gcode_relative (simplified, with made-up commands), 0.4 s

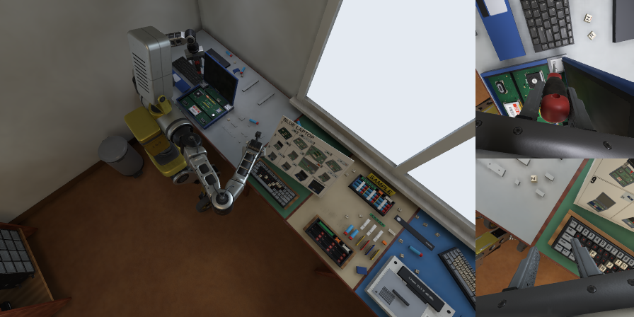R 303 -357 173, 16 20 -97, 76 -65 0, 48. L 425 359 191, 1 -1 -100, 93 -37 1, 33. Base. Camera -53 -726 1268, 23 34 -91, 79 -61 -2

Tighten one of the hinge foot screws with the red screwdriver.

T2 G91 G1 X1.1 Y-0.2 Z-1.3 A-0.1 B0.2 C-42.4 S29.4
